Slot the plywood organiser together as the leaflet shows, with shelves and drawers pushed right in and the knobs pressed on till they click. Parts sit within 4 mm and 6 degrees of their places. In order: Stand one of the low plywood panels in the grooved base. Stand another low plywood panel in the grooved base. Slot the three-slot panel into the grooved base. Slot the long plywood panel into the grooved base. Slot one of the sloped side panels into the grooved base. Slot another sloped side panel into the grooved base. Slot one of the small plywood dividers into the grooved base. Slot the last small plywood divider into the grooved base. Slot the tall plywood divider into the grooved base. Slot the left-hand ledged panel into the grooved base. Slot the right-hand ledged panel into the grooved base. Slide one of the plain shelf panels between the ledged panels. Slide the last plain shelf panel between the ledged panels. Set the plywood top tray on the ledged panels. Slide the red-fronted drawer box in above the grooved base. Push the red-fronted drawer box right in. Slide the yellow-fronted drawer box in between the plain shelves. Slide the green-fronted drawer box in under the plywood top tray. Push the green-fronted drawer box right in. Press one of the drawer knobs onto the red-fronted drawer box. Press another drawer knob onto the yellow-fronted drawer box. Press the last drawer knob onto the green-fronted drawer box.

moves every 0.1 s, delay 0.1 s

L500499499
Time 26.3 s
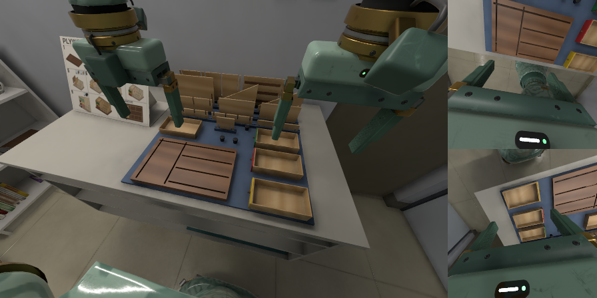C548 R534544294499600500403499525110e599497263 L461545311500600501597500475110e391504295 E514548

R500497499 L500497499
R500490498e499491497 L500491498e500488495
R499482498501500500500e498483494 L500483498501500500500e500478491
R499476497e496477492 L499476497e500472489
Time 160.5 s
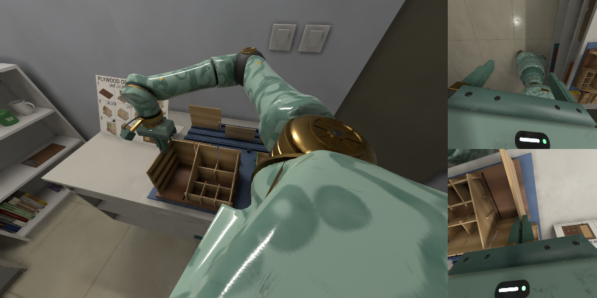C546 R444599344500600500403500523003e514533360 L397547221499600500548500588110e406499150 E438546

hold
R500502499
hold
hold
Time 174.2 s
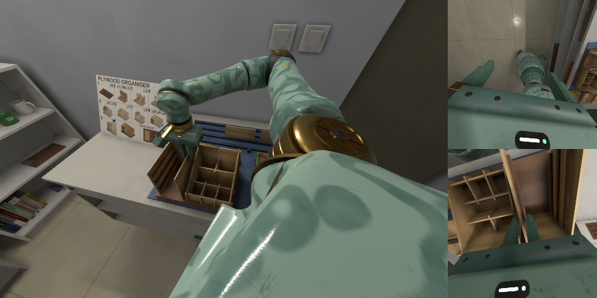C546 R466600338500600499403500523016e534535360 L397547221499600500548500588110e406499150 E438546

R501491500
R500482500
R500478503497504502500
R501480508494508505500
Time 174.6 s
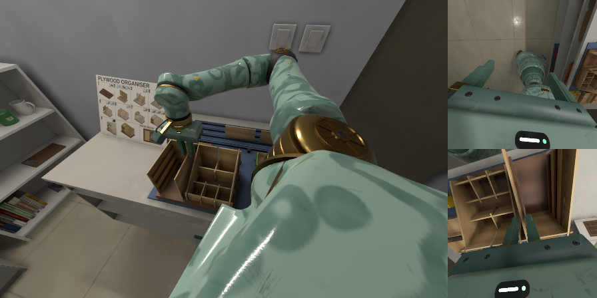C546 R466595338499600499403499523016e535534360 L397547221499600500548500588110e406500150 E438546

R502484515492511507500
R502488520491512507508
R501493524490514508500
R500498527490514508500
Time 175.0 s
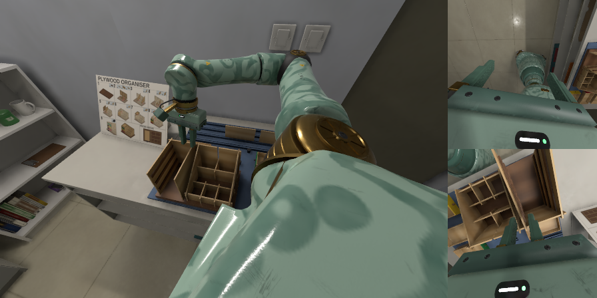C546 R467589345489599488408494539024e543534359 L397547221499600500548500588110e406500150 E438546

R500502530490514509500
R500506533490514509500
R499509535491514509500
R498512537491514509500
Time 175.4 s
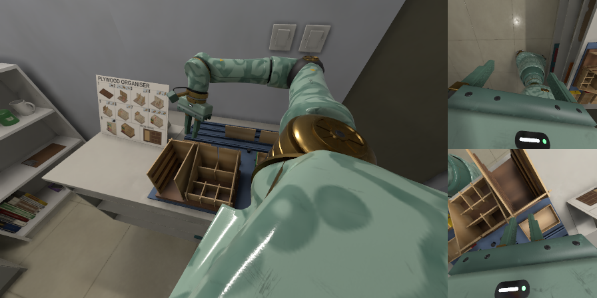C546 R467590356475594479418491556024e552537357 L397547221499600500548500588110e406500150 E438546

R497514536491513509500
R497515534492513509500
R498512525494510507500
R499508516496507504500
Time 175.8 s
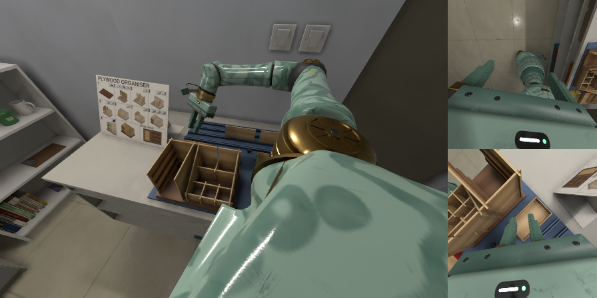C546 R466597373457586473433490574024e554539356 L397547221499600500548500588110e406500150 E438546

R499504507
R500501502500501501500
R500500500
hold
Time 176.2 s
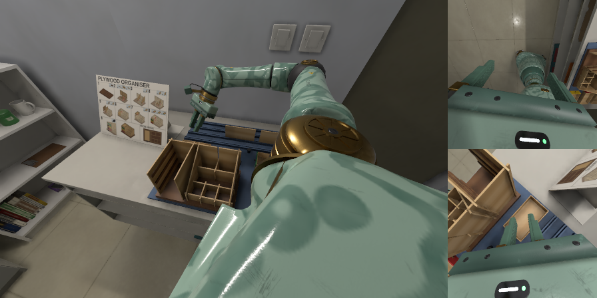C546 R466598375454585473437490577024e554539356 L397547221499600500548500588110e406500150 E438546

hold
B496499493
B489497479
B482495464
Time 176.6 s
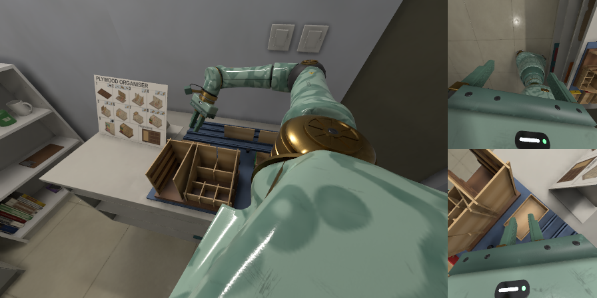C546 R466598375454585473437490577024e553539357 L398547221500600500548500588110e407499149 E438546

B475493451
B469492440
R501499499 B464492432
B461491426
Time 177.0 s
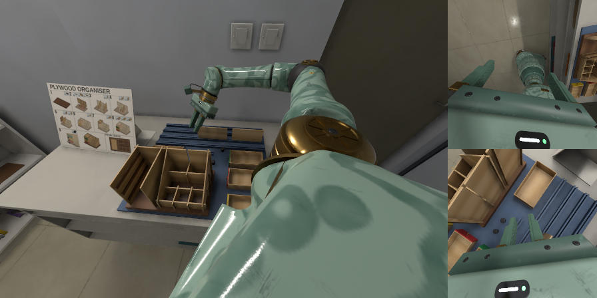C546 R466598375454585473437489577024e548539357 L398547221499600500548500588110e407499147 E438546

B461491425
B462491426
B464492431
B469492440
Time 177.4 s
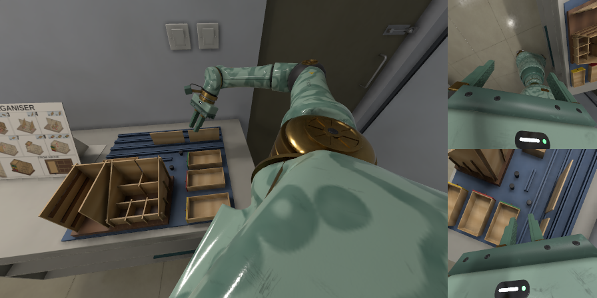C546 R466598375453584473437489577024e548539357 L397547221499600500548500588110e406499147 E438546

B475493452
B482495466
B490498481
hold
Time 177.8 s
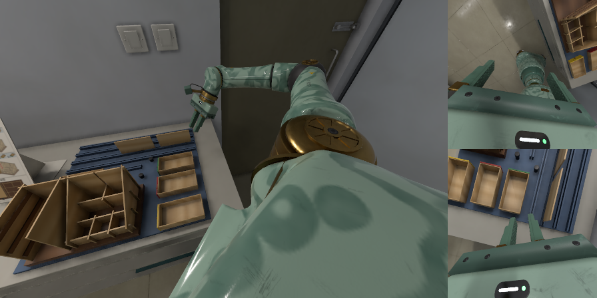C546 R465598375453584473437489577024e552539356 L397547221499600500548500588110e406499149 E438546

hold
hold
hold
hold
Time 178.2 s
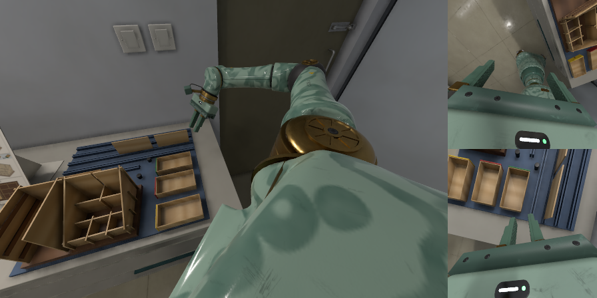C546 R466598375454584473437489577024e554539356 L398547221499600500548500588110e407499150 E438546

hold
hold
hold
hold
E502499
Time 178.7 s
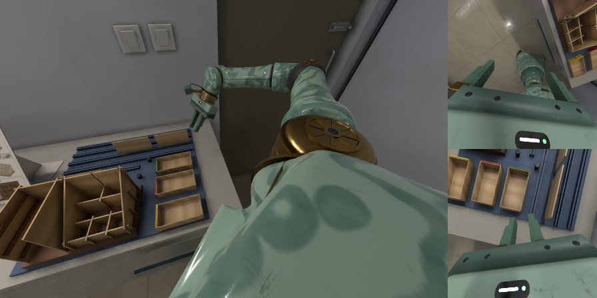C546 R466598375454584473437489577024e554539356 L397547221499600500548500588110e406500150 E438546

E518497
E547492
E582486
E612481
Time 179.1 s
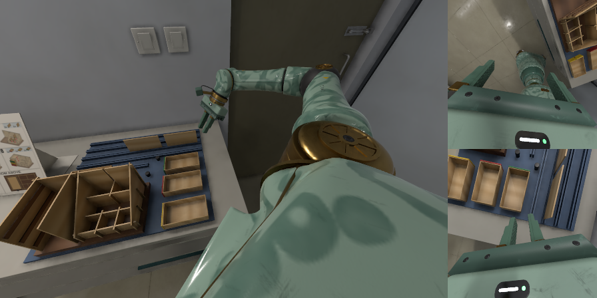C545 R481599378451584478445489583024e566540349 L397547231499600500556500583110e399500159 E444545

E628479
E629479
E612481
E579486
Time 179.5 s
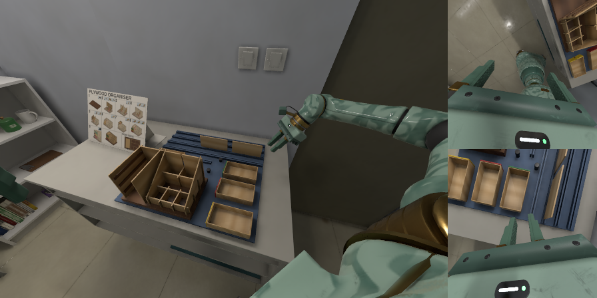C540 R556600365447584505493489599024e616541298 L411549280500600501590500544110e377502216 E474540

hold
hold
hold
hold
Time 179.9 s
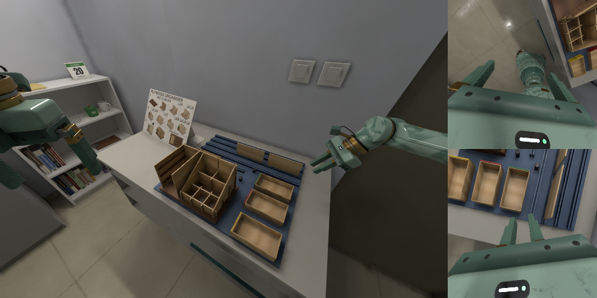C538 R583601350449584516513489599024e628542272 L423550296500600501597500524110e377502241 E486538

hold
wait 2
R502502503500502502500
R505504507500504504500
R509508512501507507500
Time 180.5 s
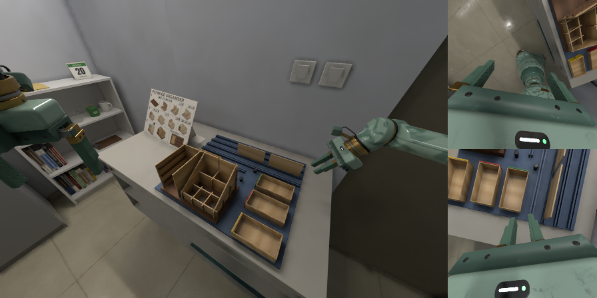C537 R584602350448584517516490598024e628542272 L423550296500600501597500524110e377502241 E486538

R512512516501510510500
R513514519501512512500
R512515520501513512500
R509516520501513512500
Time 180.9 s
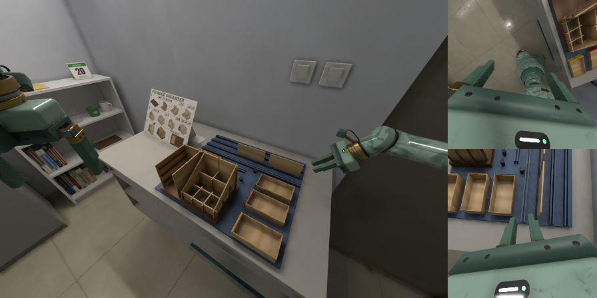C537 R588606356441577525529492595024e627544274 L423550296500600501597500524110e377502241 E486538

R506517519501513511500
R503516518500513510500
R500515515500511509500
R496512510500507506500
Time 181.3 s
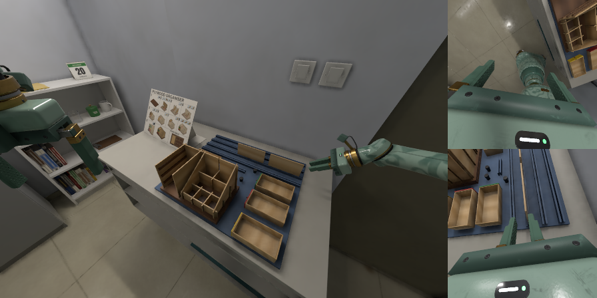C537 R591613364435566537547497588024e625547278 L423550296500600501597500524110e377502241 E486538

R495509506
R496504503
R499501501501501500500
hold
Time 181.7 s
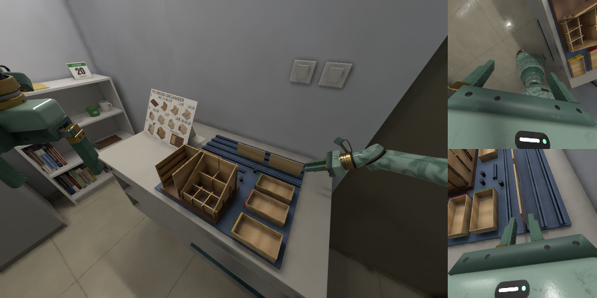C537 R589617368434563541552500585024e623549281 L423550296500600501597500524110e377502241 E486538

R500500499
hold
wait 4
R501499499
hold
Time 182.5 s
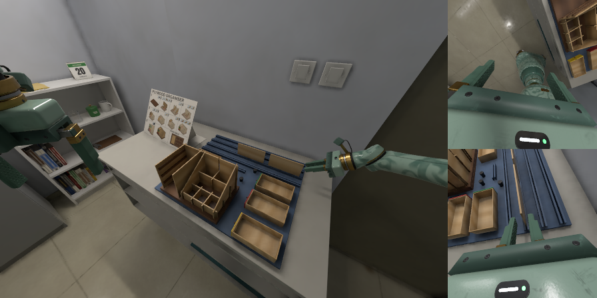C537 R589617368434563542553499585024e623549281 L423550296500600501597500524110e377502241 E486538

hold
hold
R497503502
R493508504
R490512506
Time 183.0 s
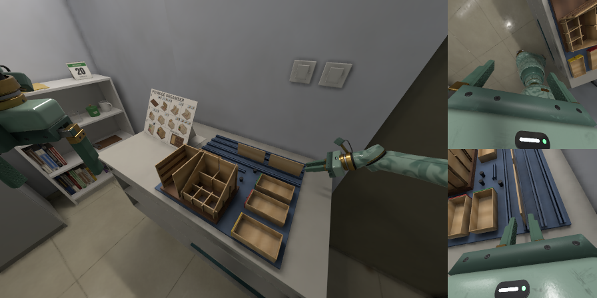C537 R589618368434563542553499585024e623549281 L423550296500600501597500524110e377502241 E486538

R488514507
R490512506
R492510504
R496505503
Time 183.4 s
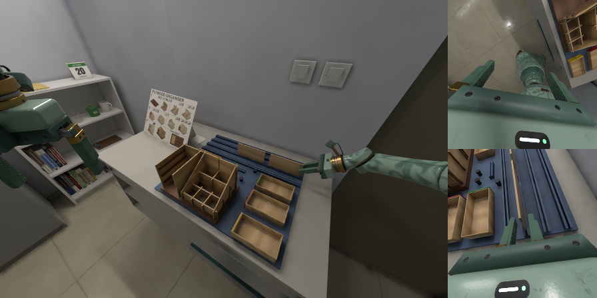C537 R585623370434563541553499585024e620552285 L423550296500600501597500524110e377502241 E486538

hold
hold
R500499499500500500476
hold
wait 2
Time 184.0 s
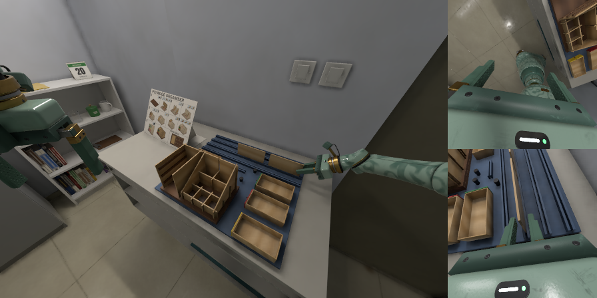C537 R584625371434563542553499585024e619553286 L423550296500600501597500524110e377502241 E486538

hold
hold
hold
hold
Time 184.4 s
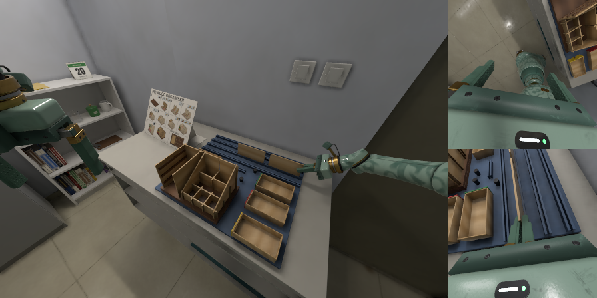C537 R584625371434563541553499585003e619553286 L423550296500600501597500524110e377502241 E486538

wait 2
R501491499
R501482499
R500473498
R496467497500502502500
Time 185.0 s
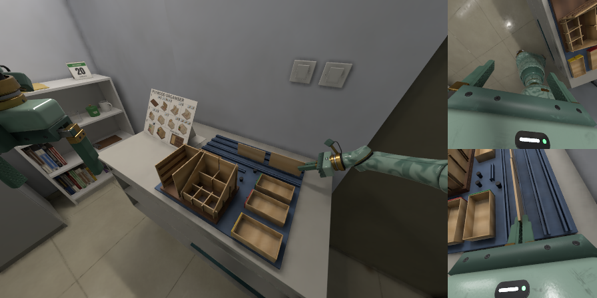C537 R584620371434563541553499585003e620551285 L423550296500600501597500524110e377502241 E486538

R485463494500505506500
R472462492499508510500
R461465490499510513500
R455470490499512514500
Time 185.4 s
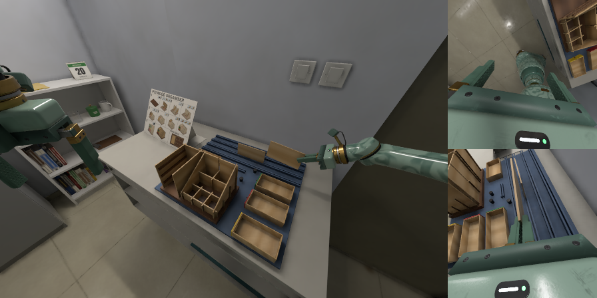C537 R576605369433557547560505580003e625546278 L423550296500600501597500524110e377502241 E486538

R454476490499512515500
R454478491499512516500
R454481491498512516500
R454482492498512515500
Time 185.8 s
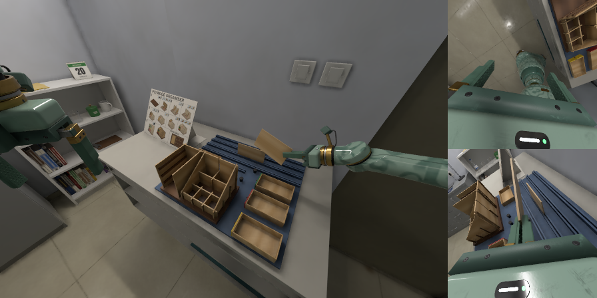C537 R559596366431544558570518569003e627545274 L423550296500600501597500524110e377502241 E486538

R455483493499512515500
R456485493499512515500e492513513
R457487493498512516500
R459489494498511515500
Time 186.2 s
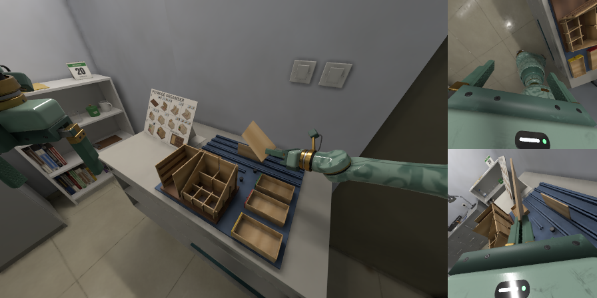C537 R538589363435529570575538554003e625548278 L423550296500600501597500524110e377502241 E486538

R460488495499511516500
R462491494498511516500
R464493494498512516500
R466494494498512515500
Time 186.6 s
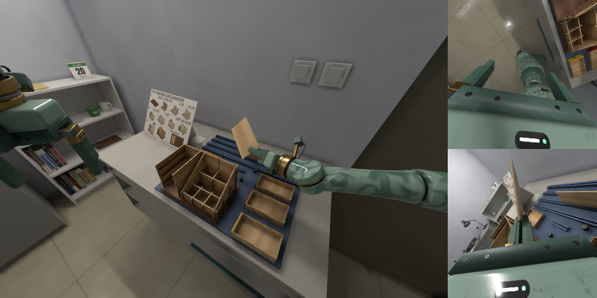C537 R521585361442517580572557540003e618557287 L423550296500600501597500524110e377502241 E486538

R469497494498511515500
R472499493497510514500e470529517
R480501495498508511500e475523512
R487501496499506508500e482517507
